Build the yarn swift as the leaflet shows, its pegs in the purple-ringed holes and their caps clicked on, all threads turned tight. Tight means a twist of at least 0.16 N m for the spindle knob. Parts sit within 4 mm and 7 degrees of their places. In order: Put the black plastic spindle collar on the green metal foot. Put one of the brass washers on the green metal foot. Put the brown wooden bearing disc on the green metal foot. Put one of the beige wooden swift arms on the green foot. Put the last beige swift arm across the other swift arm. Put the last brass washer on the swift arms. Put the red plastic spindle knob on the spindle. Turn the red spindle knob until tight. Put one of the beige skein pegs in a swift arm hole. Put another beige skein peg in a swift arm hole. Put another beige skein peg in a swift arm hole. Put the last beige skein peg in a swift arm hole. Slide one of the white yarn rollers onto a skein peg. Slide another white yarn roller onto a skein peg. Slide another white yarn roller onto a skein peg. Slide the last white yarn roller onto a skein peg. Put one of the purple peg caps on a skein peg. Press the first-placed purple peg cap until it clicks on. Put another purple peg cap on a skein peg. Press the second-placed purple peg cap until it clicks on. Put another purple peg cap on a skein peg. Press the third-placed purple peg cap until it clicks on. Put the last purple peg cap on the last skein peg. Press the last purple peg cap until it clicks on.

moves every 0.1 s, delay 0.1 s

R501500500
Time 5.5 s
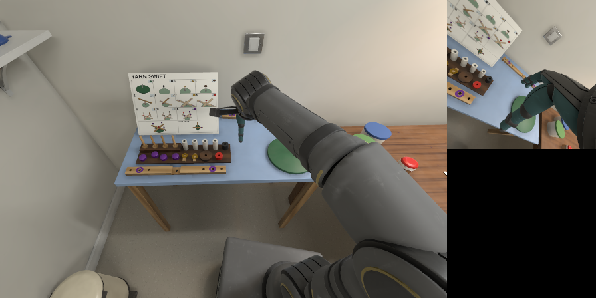C550 R512594354500600500517500599081t513490603i518589604m503590605e541545256

B504502503
B513508510
B526516519
R499501504 B538523527
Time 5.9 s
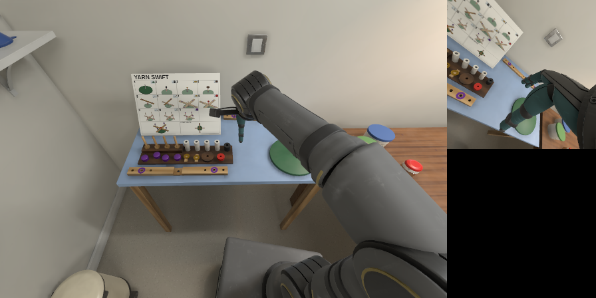C550 R510594356500600501516499599081t513490603i518589604m503590605e540545257

B546528533
B550531536
B550532537
B547529534
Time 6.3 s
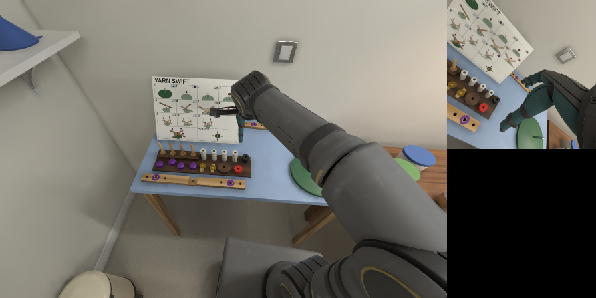C550 R508598356500600500514500599081t513490603i518589604m503590605e540549258

B540524529
B529518521
B516510512
hold
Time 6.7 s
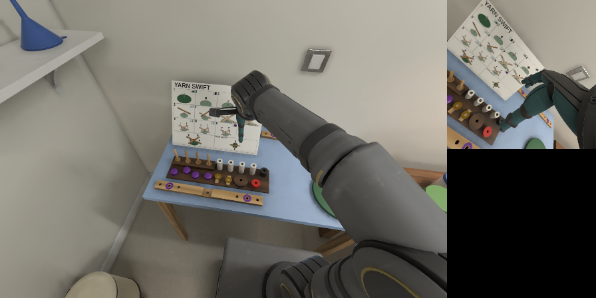C550 R515592353500600500517500599081t513490603i518589604m503590605e544543253

hold
hold
hold
hold
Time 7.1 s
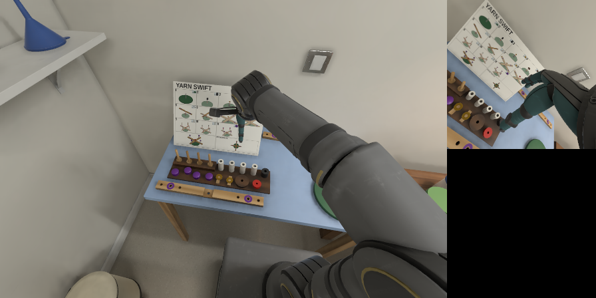C549 R516592353500600500517500599081t513490603i518589604m503590605e544543254

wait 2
R504502502500502500500
R515513506499508500500
R535532513499519500500
R556551517499530500500
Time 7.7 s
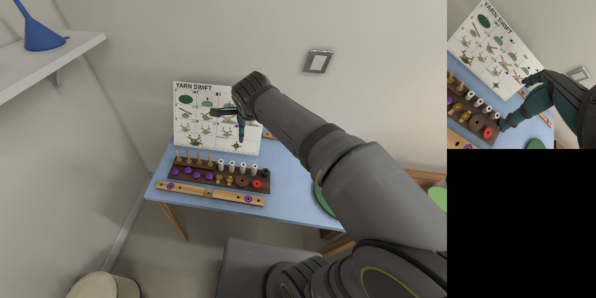C550 R518593351500600500521500598081t513490603i518589604m503590605e545542253

R569562516500536500500
R567560509501534500500
R553546503501526500500
R531527500501515500500
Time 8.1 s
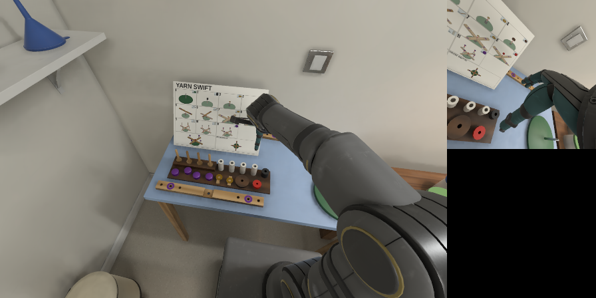C550 R537610355500600499553501585081t513490603i518589604m503590605e544542258

R514511500
hold
hold
hold
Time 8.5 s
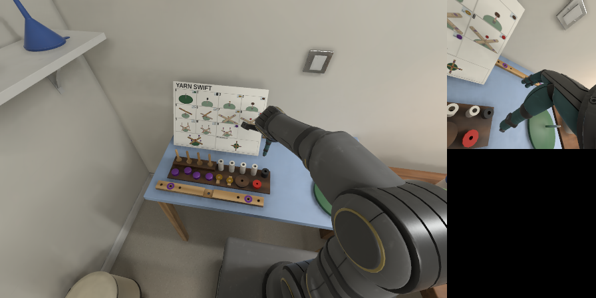C550 R545617355500600500564500577081t513490603i518589604m503590605e544542261

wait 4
R501499500
hold
hold
hold
R501512500t500504501i500497501m500496500
R501526499t500509501i500491501m500491500
R501544497t500511501i500489501m500488500
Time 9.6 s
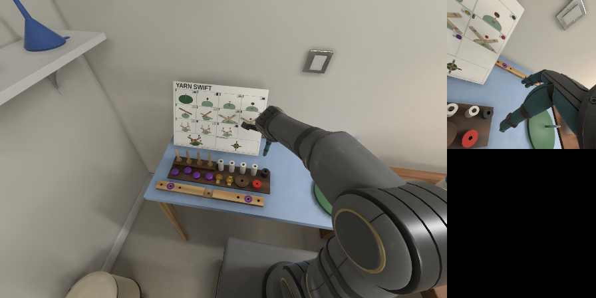C550 R545618355500600500564500577081t513490604i518589604m503589605e544542261

R501555496t500513500i500488500m500488500
R501557496t500511500i500490500m500488500
R501552496t500511500i500489500m500488500
R501541497t500507500i500496500m500497500
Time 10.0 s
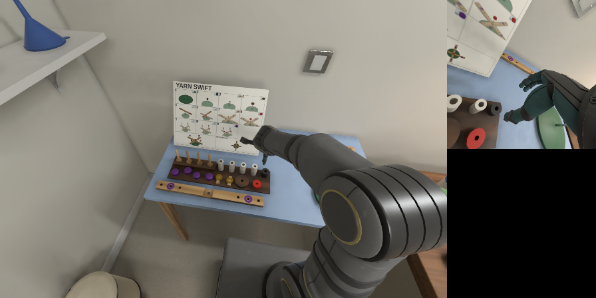C550 R545637354500600500564500577054t513506605i518572606m503572605e542545270

R501531497t501525496i500485498m500492499
R501521498500500499500t500503500i500497500m500497500
R501513499t501516497i500487498m500491499
R501507500t500491501i500504500m500500501
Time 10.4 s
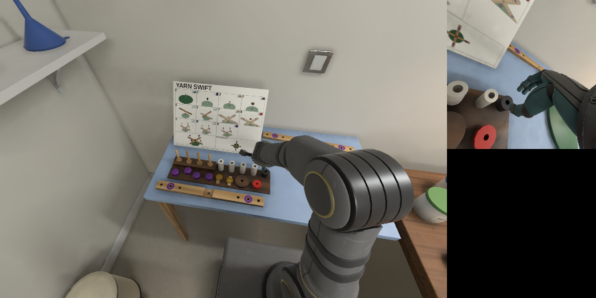C550 R545648353500600500564500577030t513521604i518562605m504565605e540546276

Ri500504500m500502500
Ri500507501m500503500
hold
hold
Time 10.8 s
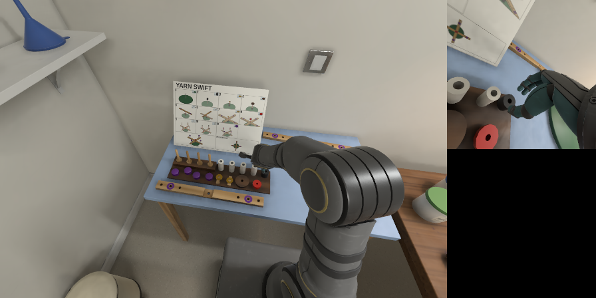C550 R545649353501600500564500577039t513514604i518565605m503565605e540547276

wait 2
R500511500
R500520500500500501500
R499525501
R500521501
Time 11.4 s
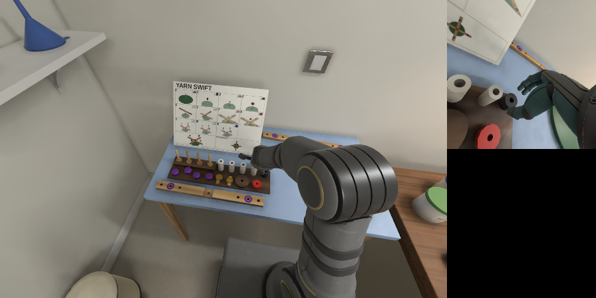C550 R545653353500600500564500577040t513513604i518566605m503565605e539548280

R500513500
R501506500
hold
hold
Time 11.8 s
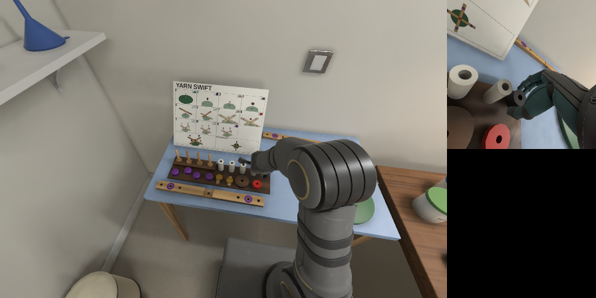C550 R545658353500600500564500577040t513513604i518566605m503565605e538550282

hold
Rt500506500i500495500m500495500
hold
Ri500495500
Rt500504500i500495500m500496500
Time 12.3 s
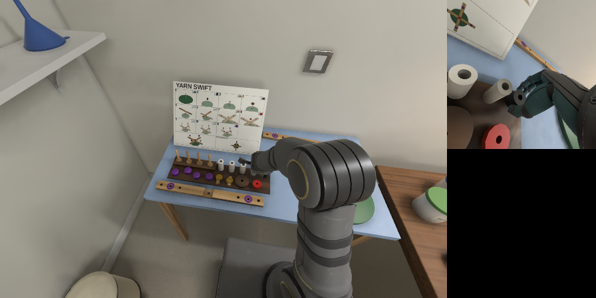C550 R545658353500600500564500577031t513518604i518562605m503561605e538550282

Rt500504500i500495500m500496500
Ri500494500m500496500
Rt500499500i500500499m500498500
Rt500506499i500496499
Rt501513497i500492498m500497499
Rt501518495i499489497m500496498
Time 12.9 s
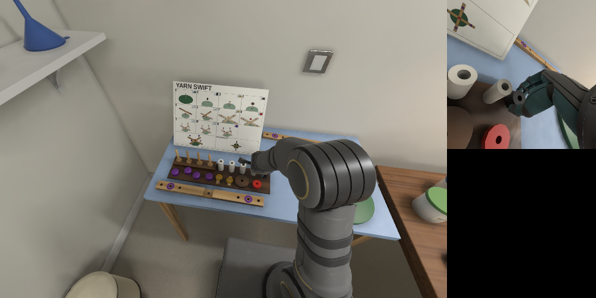C550 R545657353500600500564500577027t513519605i518558605m503558605e538550282

R500495500i499489497
R500485500i499488497m500495499
R505475499500501500500m500495499
R514467497500504500500
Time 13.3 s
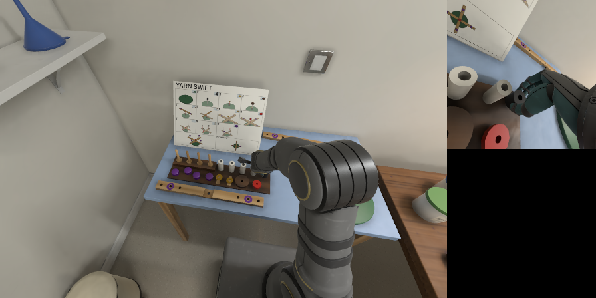C550 R545656353500600500564500577024t513521604i518558605m503558605e538549281

R529466494500509500500
R545470491499514500500
R556476488499519500500
R560480486500522500500
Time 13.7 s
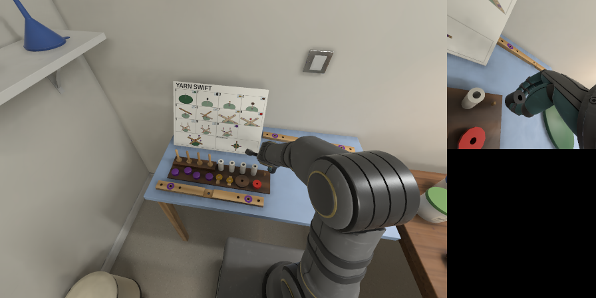C550 R556644351500600500572500569024t513521604i518558605m503557605e543545272

R559482485500524500500
R555484485500524500500
R553484485500524500500
R552484485500524499500
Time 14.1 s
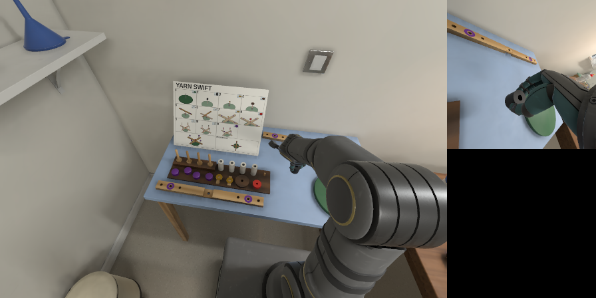C550 R573638347499600500587501550024t513521604i518558605m503557605e546544269

R552484484500524499500
R553484483499524499500
R554484481499523500500
R556483479500523500500
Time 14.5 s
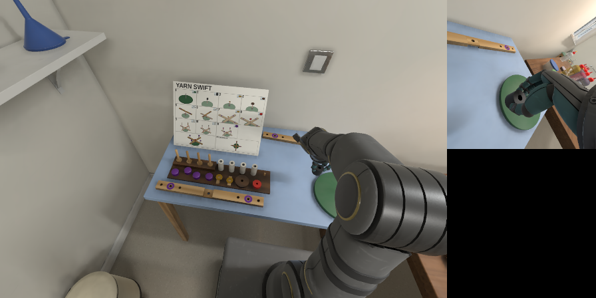C550 R591633341500600500597500523024t513521604i518558605m503557605e548544269

R555483479500521500500
R550484480500517499500
R541487483500512499500
R532490486500508499500
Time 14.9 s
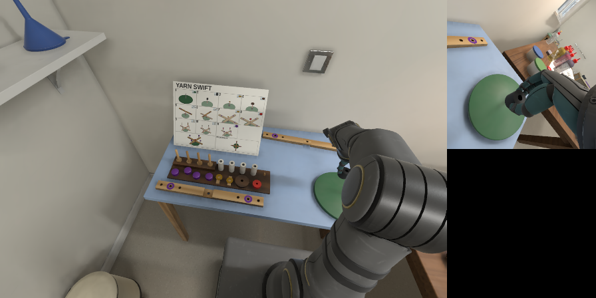C549 R610629336500600500600500496024t513521604i518558605m503557605e550546273

R523492490
R515495494
R509497497
R505499499
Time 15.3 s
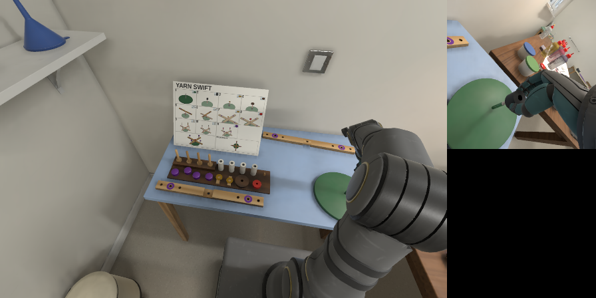C549 R619626332500600500599500489024t513521604i518558605m503557605e552546273

hold
hold
hold
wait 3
R500510499
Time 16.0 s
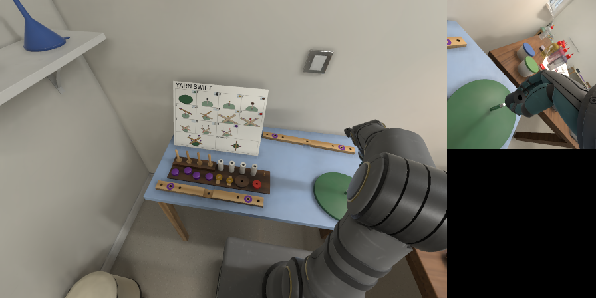C549 R620626332500600500599500489024t513521604i518558605m503557605e552546273

R500521499500500499500
R501531499500500498500
R501534500
R500535500
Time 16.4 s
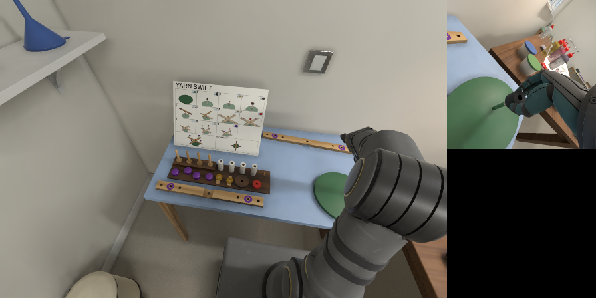C549 R620634331502600500599498489024t513521604i518558605m503557605e553548277

R500536500
R500536500
R500536500
R500531499
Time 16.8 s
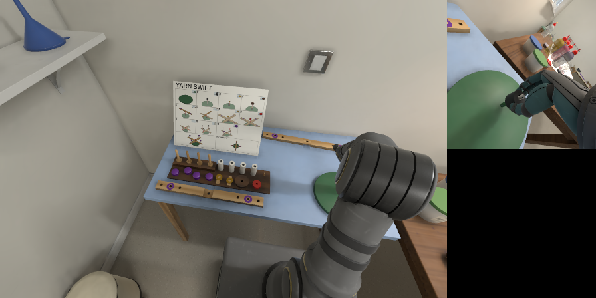C549 R620647331502600500599498489024t513521604i518558605m503557605e554551284

R500524499m501494498
R501514500
hold
hold
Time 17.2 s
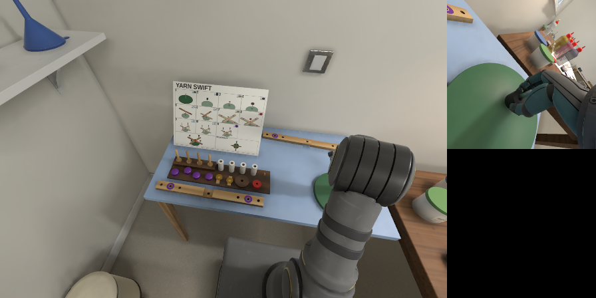C549 R620653331502600500599498489024t513521604i518558605m504557605e554553288

hold
R500499500t502512497i500491497m500496498
R500498500t500504499i500497499m500499499
R500497500t500499500i500501500m500501500
R500494500t500499500i500502500m500502500
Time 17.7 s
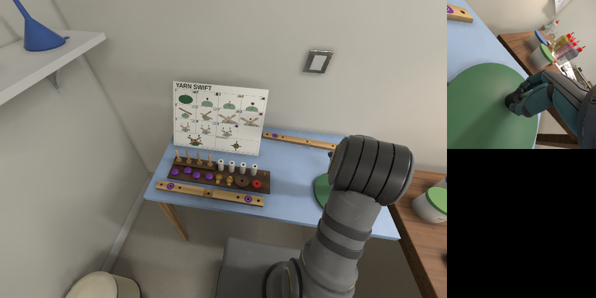C549 R620653331502600500599498489025t513520604i518558605m503558605e554553288

R500487500t500499500i500502500m500502500
R500479500t500498500i500502500m500503500
R500473501t500495500i500505500m500505500
R500470500t500494500i500505500m500506500
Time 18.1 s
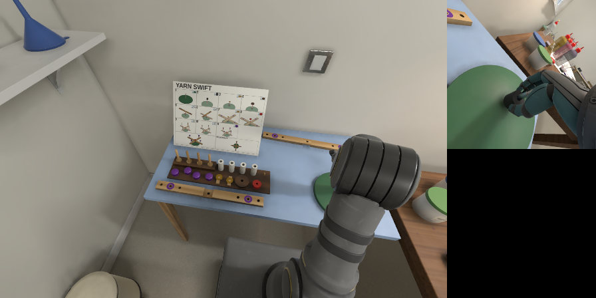C549 R620648331502600500599498489030t513518604i518561605m503561605e554551284

R500469500
R499469501
R490470507500499500500
R478473514500497500500
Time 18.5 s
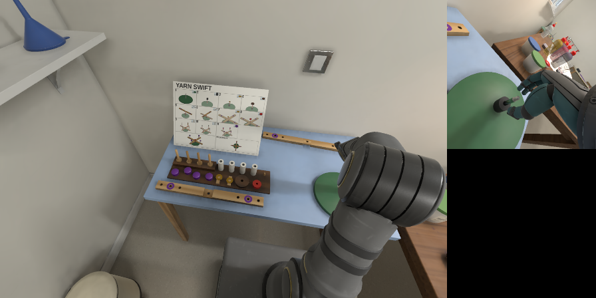C549 R620638331502600500599498489040t513513604i518565605m503566605e552548278

R461483522500494500500
R449494527500492501500
R441503529499490501500
R438506528499489501500
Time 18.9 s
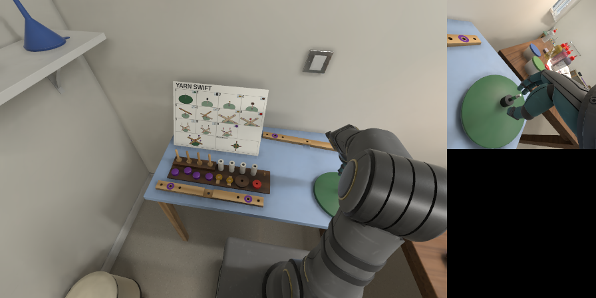C549 R606632339502600501600498496040t513513604i518565605m503566605e549547276

R437506526500488500500
R436506524500487500500
R435506521500487501500
R435507519500486501500
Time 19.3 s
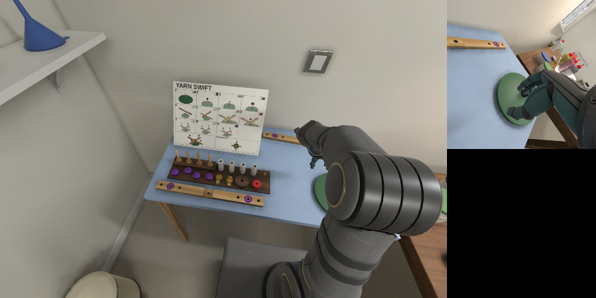C550 R584633345502600500599498512040t513513604i518565605m503566605e545546274

R435507517500486501500
R434507515500485501500
R433506512500485501500
R433506509499485501500
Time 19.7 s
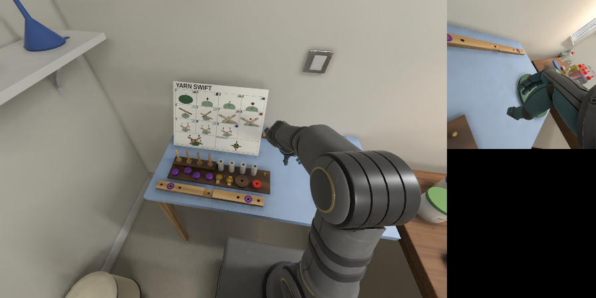C550 R561635351501600501596499529040t513513604i518565605m503566605e541546275

R433506506500486501500
R433506504500486501500
R432506502500486501500
R432506499499486501500
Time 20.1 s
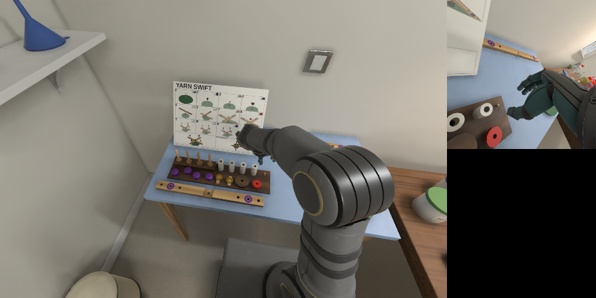C550 R538637353501600501589499545040t513513604i518565605m503566605e536548277

R432508497499487501500
R434510494500489501500
R436514493500490500500
R441518492500491500500e480514513
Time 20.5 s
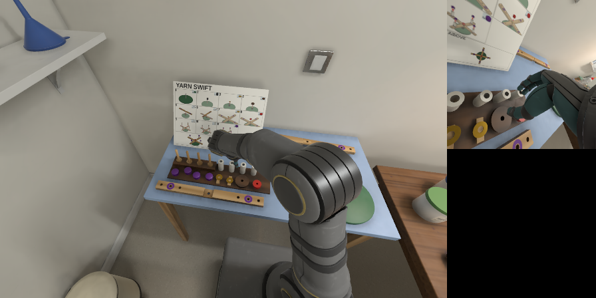C550 R514641352500600500582500558040t513513604i518565605m503566605e529551280

R452523492500493501500e481515514
R466525493500495501500
R480524496500497501500
R490520498
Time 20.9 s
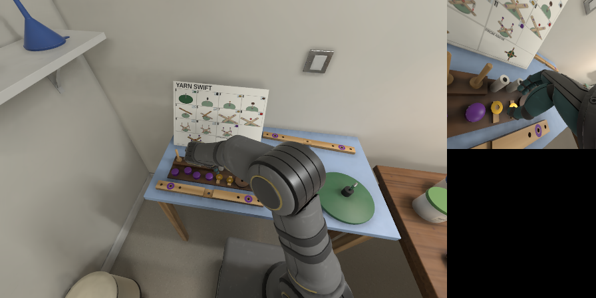C550 R499647349500600500577500564040t513513604i518565605m503566605e524554284

R497515500
R500510500
hold
R501502500
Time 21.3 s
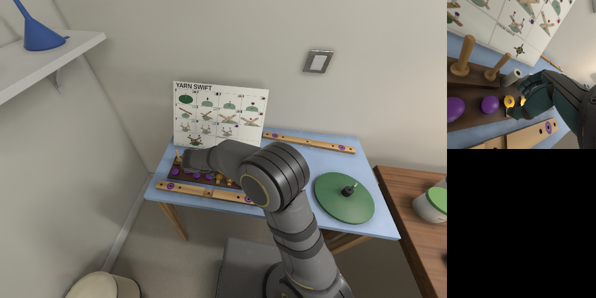C550 R496653349500600500576500565040t513513604i518565605m503566605e521557286

hold
hold
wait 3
R501507500t500502500i500499500
R501515500t500506500i499496500m500499500
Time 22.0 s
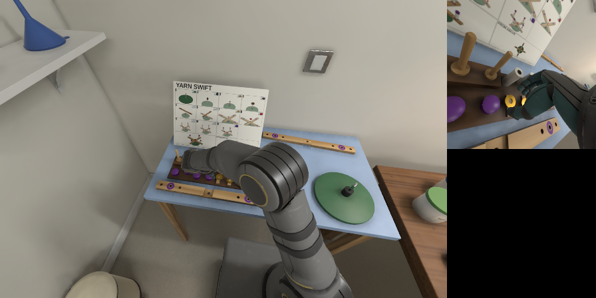C550 R496654349500600500576500565040t513513604i518565605m503566605e521558286

R501519500t500502500i500498500m500498500
R501516500t500504500i500497500
R501510500t500499500i500501500m500498500
hold
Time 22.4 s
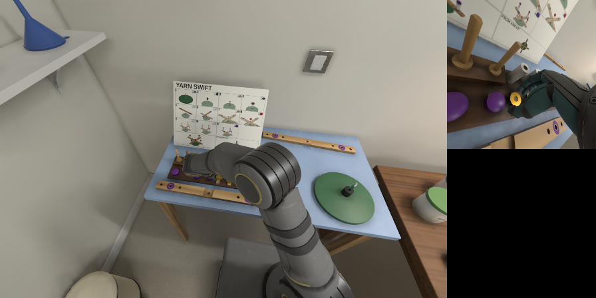C550 R496659349500600500576500565034t513516604i518563605m503564605e519560288

Ri500501500
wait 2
Rt500505500i500495500m500496500
hold
Ri500495500m500496500
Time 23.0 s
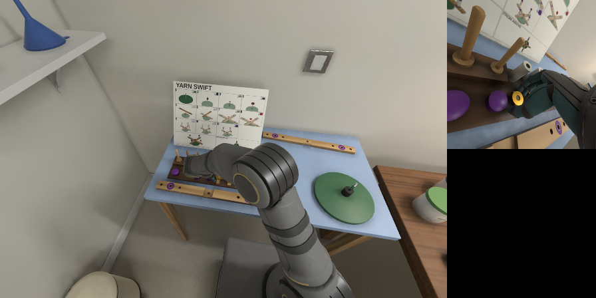C550 R496660349500600500576500565031t513518604i518561605m503561605e519560288

Rt500504500i500500499m500496500
R501499500t500504500m500496500
Rt500499500m500496500
Ri500501500m500496500
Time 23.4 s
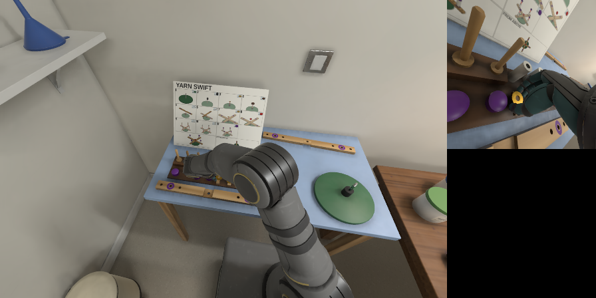C550 R496660349500600500576500565025t513521605i518561605m503557605e519560288

Rt500503499i500499500m500501500
Rt500507499i500498500m500501500
hold
Rt500504499
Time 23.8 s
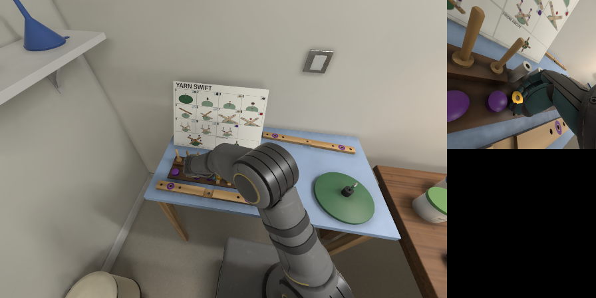C550 R496660349500600500576500565023t514523604i518561605m503557605e519560288

Ri500498500m500499500
R502493500
R503481501t499501500
R510467502500501500500
